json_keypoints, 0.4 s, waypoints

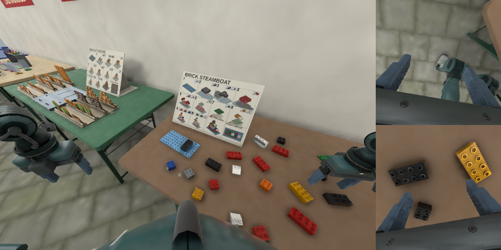R 315 -478 830, 0 1 -100, 13 99 1, 85. L 318 367 886, 0 0 -100, 27 -96 0, 85. Base. Head 0 40. Camera 114 0 1259, 77 0 -64, 0 -100 0
{"right": {"points": [314.4, -478.8, 950.0, 307.9, -529.6, 829.4, 321.8, -425.5, 830.6]}, "left": {"points": [317.4, 366.2, 1005.7, 331.7, 316.0, 885.5, 303.4, 417.1, 885.8]}, "base": [0.0, 0.0, 0.000], "head": [0.000, 0.699]}

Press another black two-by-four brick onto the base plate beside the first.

{"right": {"points": [280.6, -520.6, 929.8, 275.0, -572.6, 809.7, 287.2, -468.2, 809.9]}, "left": {"points": [317.6, 366.2, 1005.7, 331.9, 316.1, 885.5, 303.6, 417.2, 885.9]}, "base": [-0.1, 0.0, 0.000]}
